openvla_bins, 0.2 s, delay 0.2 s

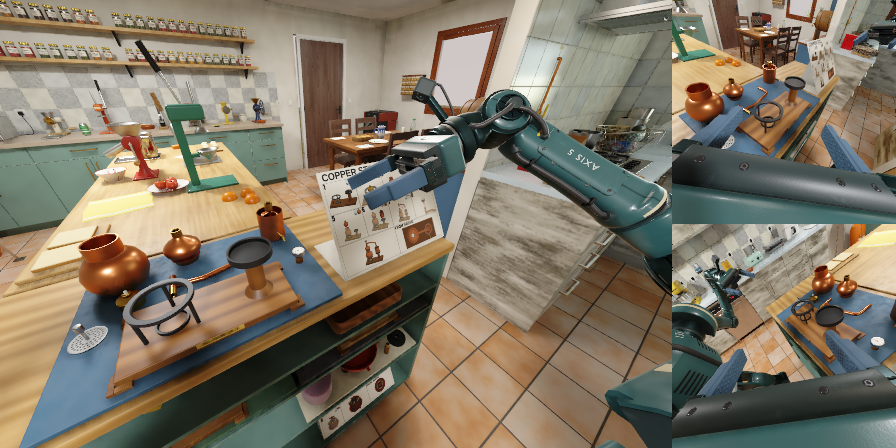R 41 -52 333, -89 45 5, -12 -34 93, 110. L -395 103 168, 41 -14 90, 88 32 -35, 110. Base. Head -17 31. Camera 458, 0 -86 -51

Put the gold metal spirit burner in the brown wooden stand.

128 128 128 128 128 128 255 128 128 128 128 128 128 255 143 142 149 128 128
